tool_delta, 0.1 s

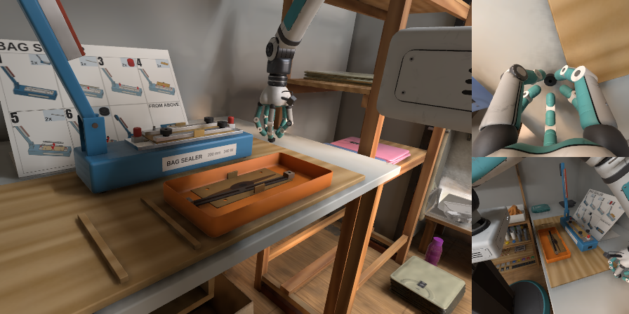R 133 231 915, 0 100 0, -83 0 56, 36, tips 0 -26 146, 24 -8 147, 15 20 146, -15 21 146, -25 -8 146. Base. Camera 264, 2 33 94, 100 -6 0

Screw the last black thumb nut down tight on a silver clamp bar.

R500500515500500498494t500505500i495502499m497497500r502496500l504501500 B500500500
